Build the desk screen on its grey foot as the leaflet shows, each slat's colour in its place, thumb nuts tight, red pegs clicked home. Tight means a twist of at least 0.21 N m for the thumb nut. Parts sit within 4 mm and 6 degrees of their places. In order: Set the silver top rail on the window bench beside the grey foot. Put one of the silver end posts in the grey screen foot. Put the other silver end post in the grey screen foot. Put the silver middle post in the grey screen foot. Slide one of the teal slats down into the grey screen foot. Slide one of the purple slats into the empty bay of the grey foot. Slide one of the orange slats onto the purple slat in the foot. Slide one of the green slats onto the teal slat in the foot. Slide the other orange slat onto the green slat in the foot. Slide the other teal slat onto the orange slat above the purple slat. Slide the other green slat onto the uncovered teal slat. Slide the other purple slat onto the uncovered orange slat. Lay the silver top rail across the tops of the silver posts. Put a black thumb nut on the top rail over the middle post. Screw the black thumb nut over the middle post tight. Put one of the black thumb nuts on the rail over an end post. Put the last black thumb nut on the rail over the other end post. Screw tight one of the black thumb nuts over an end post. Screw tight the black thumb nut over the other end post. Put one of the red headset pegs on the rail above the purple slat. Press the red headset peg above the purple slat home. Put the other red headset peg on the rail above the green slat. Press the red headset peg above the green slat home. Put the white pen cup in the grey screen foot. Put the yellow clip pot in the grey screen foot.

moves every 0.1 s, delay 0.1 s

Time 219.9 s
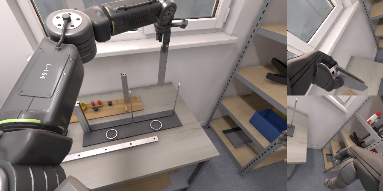C542 R601593295499600502546499589046t512510605i520569606m505569606r492534556l482533550e623532206 L530564401499600500472500404023t513479604i520444605m506444605r492465547l482465543e463530332 E532541

L543459472500517500500e532487491
L540464474500516500500e532489491
L534473478500514499500
L523489485500509499500
L511503492500505499500t504478493i498512497m499509497r500499500l500499500
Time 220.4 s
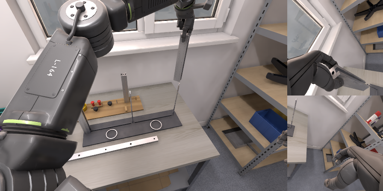C542 R601593295499600502546499589046t512510605i520569606m505569606r492534556l482533550e623532206 L547550391499600501450500413023t513479604i520444605m506444605r492465547l482465543e474524329 E532541

L502508497
hold
hold
hold
hold
